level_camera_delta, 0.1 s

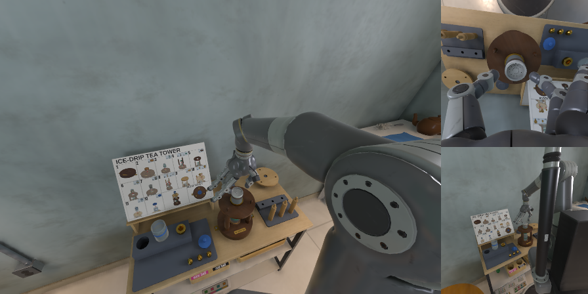R 78 527 443, -3 100 -1, -93 -3 -37, 63, tips 0 -44 176, 30 124 158, 0 42 178, -30 118 163. Base. Camera 811, 0 58 81, 100 0 0

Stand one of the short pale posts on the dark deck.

R531480502500491501501t500499500i500501499m500500500r500507494 B500500500
